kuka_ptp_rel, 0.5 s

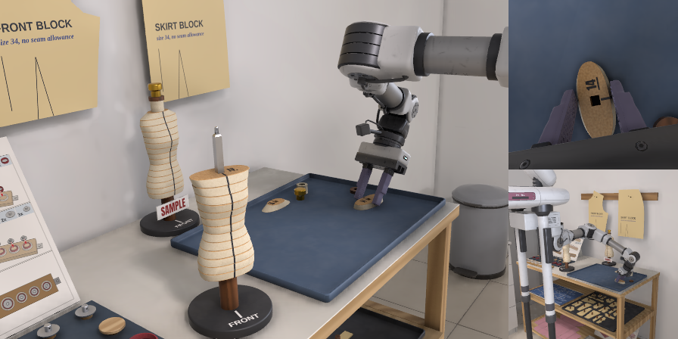R joints -21 95 116 95 96 96 -165, 719 -74 782, -1 54 -84, 100 3 0, 39. Torso joints 629. Base. Camera 25 830 1213, 74 -61 -30, -65 -76 -5

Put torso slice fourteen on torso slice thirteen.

PTP_REL {A1 -1.92, A2 3.32, A3 -2.04, A4 2.71, A5 -1.59, A6 1.29, A7 1.90}
GRIP(35.7)
